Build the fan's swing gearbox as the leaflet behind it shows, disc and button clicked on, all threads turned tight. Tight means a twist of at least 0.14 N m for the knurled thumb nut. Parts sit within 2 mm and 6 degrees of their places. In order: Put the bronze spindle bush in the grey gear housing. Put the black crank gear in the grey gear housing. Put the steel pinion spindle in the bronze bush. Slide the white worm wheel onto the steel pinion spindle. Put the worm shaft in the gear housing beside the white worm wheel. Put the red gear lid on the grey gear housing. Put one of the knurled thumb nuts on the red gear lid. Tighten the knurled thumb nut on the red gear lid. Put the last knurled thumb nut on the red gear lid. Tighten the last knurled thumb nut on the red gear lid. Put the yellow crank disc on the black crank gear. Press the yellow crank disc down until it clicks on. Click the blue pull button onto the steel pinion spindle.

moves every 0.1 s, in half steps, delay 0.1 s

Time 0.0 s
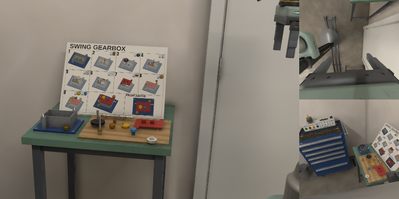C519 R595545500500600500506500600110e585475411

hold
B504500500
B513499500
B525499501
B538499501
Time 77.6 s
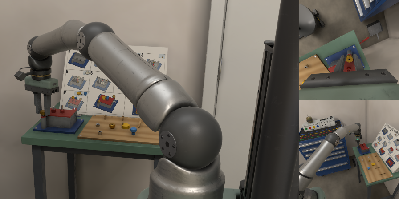C519 R410615541500600500411500545028e467538473

R500500500500590500500
R500500500500606500500
R500500500500608500500
R500500500501606498500
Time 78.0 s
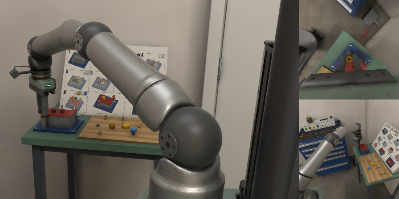C519 R410615542500600500455500589021e465538472

R501500498501606498500
R501500498500606500500
R501500498500606500500
R501500498500606500500
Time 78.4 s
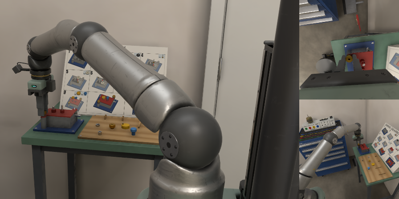C519 R410615542500600500533500594021e462538470

R501500498500606500500
R501500498498606499500
R501500498498606499500
R501500498500606500500
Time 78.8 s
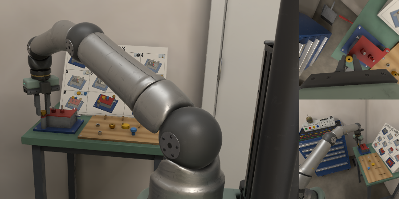C519 R410615542500600500591500541021e460539468

R500500500500606500500
R500502500500606500500
R498502499500606500500
R498502499500606500500
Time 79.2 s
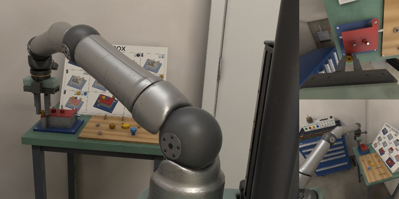C519 R410615542500600500589500453021e458540467

R498502499500608500500
R498502499500606500500
R498502499500606500500
R498502499500606500500
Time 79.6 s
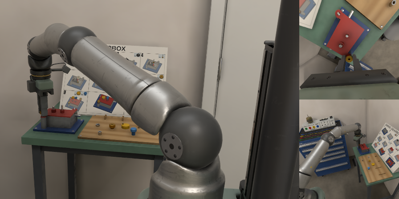C519 R410615542500600500527500404021e456541465

R498502499500606500500
R498502499500606500500
R498502499500592500506
R498502499500518500500
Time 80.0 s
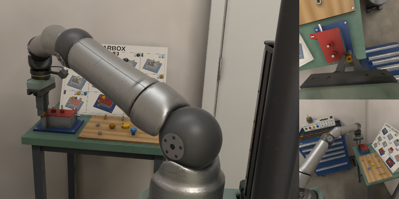C519 R410615542500600500459500409021e454542464

R498502499500436500500
R502498501500400500500
R502498501500394500500
R502500501500394500500
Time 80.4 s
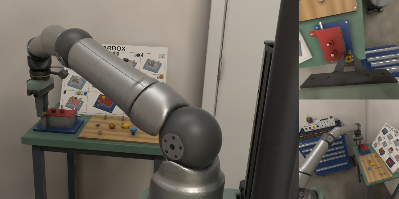C519 R410615541500600500503500400027e455541465

R500500500500394500500
R500500500500394500500
R502500501500394500500
R500500500500394500500
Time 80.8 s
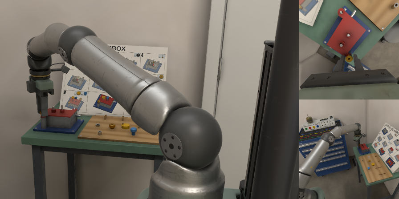C519 R410615541500600500580500441027e458539466

R500498500500394500500
R500500500500394500500
R500500500500394500500
R500500500500394500500
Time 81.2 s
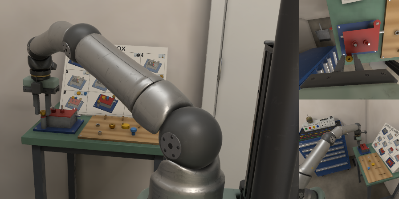C519 R410615541500600500598500517027e460538468

R502500501500396500500
R500500500500394500500
R500500500500394500500
R499500502500394500500
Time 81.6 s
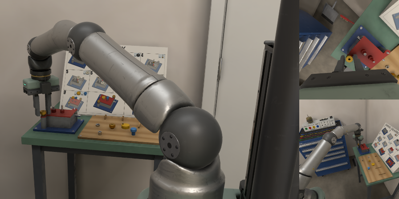C519 R410615541500600500564500577027e462538470

R499500502501394498500
R500500500501394498500
R501500498500394500500
R500500500500394500500
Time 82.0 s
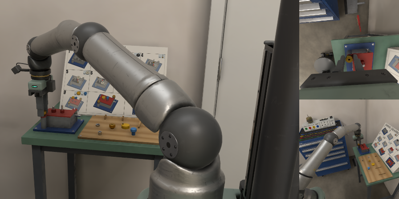C519 R410615541500600500489500599027e465538472

R500500500500394500500
R500500500500394500500
R500500500500402500500
R500500500500440500500
